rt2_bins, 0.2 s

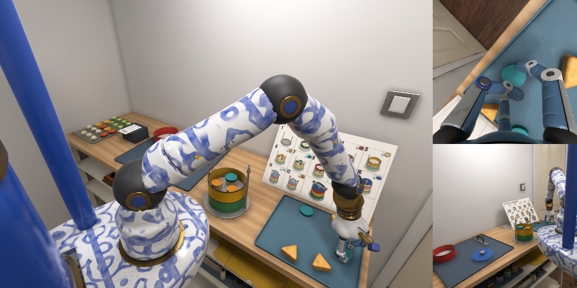R 542 -319 32, 14 -26 -96, -46 84 -29, 40, tips 0 23 110, 27 15 147, -27 15 147. Base. Camera -42 -384 648, 55 68 -50, 78 -63 0

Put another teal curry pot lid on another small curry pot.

0 128 128 128 128 128 128 210 128 128 129 126 126 128 131 127 127 128 128 128
